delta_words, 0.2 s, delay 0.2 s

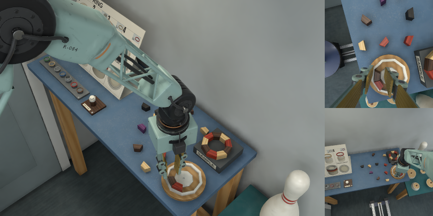R 30 1000 628, 0 100 1, 94 0 35, 34. Base. Camera 1069, 0 75 66, 100 0 0

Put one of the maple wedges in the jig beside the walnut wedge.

R left 16 away 82 cw 8 B500500500
